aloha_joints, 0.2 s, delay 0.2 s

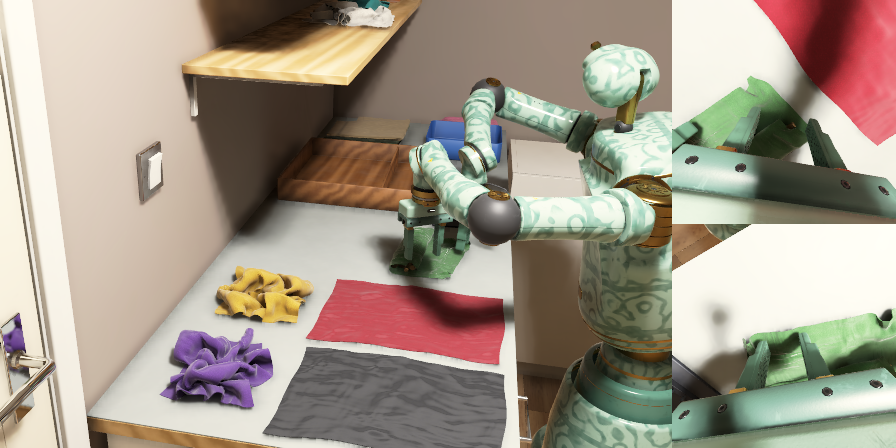R joints 122 16 -107 113 122 -86 130, 441 -22 34, 6 0 -100, 19 98 1, 38. L joints 109 31 -90 99 131 -113 47, 527 120 62, -1 1 -100, 85 52 0, 59. Torso joints 194. Base. Camera 466 1579 740, 16 -91 -39, -98 -19 3
[1.904, 0.536, -1.563, 1.735, 2.283, -1.971, 0.827, 0.53, 2.137, 0.275, -1.873, 1.966, 2.133, -1.509, 2.272, 0.35, 0.194, 0.000, 0.000, 0.000]

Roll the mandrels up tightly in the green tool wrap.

[1.861, 0.507, -1.506, 1.675, 2.275, -2.028, 0.552, 0.59, 2.129, 0.225, -1.867, 1.918, 2.140, -1.508, 2.270, 0.35, 0.194, 0.000, 0.000, 0.000]
